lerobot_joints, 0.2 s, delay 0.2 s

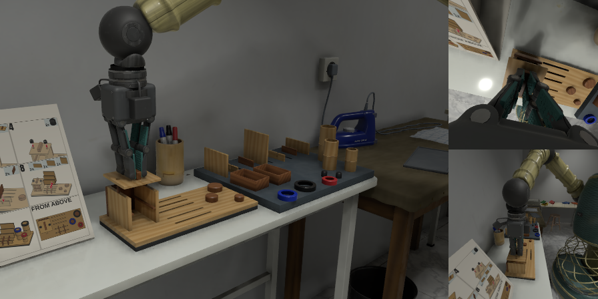R joints 125 -13 54 82 -44 -59 77, 659 321 122, 1 0 -100, -10 -99 0, 9. Torso joints 410. Camera 20 766 377, 65 -71 -28, -73 -68 2
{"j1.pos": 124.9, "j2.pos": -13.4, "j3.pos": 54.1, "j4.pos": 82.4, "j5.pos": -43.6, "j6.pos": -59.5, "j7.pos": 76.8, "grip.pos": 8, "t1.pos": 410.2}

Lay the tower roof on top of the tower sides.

{"j1.pos": 124.5, "j2.pos": -13.7, "j3.pos": 53.7, "j4.pos": 82.7, "j5.pos": -43.6, "j6.pos": -58.6, "j7.pos": 77.1, "grip.pos": 0, "t1.pos": 410.3}
